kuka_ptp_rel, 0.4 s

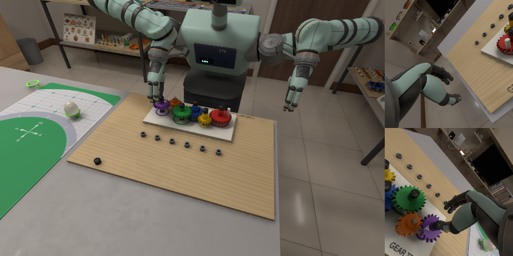R joints 148 69 -103 124 -125 83 -115, 557 -110 98, -1 0 -100, 100 -1 -1, 28, tips 12 19 103, 20 59 105, 5 60 105. L joints 81 115 -31 135 114 -81 79, 496 297 125, 1 0 -100, -100 1 -1, 35, tips 13 -15 104, 20 -63 106, 5 -63 106. Torso joints 37. Base. Camera 1075 151 482, -71 -19 -67, -29 96 3

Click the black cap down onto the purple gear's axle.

R: PTP_REL {A1 0.17, A2 0.66, A3 0.46, A4 -5.43, A5 2.75, A6 -0.97, A7 -6.08}
R: GRIP(28.9)
R: SET_thumb({thumb_x 1.8, thumb_y -0.3, thumb_z 0.4})
L: PTP_REL {A1 0.11, A2 0.84, A3 -0.18, A4 0.52, A5 0.06, A6 0.78, A7 -0.18}
L: GRIP(35.2)
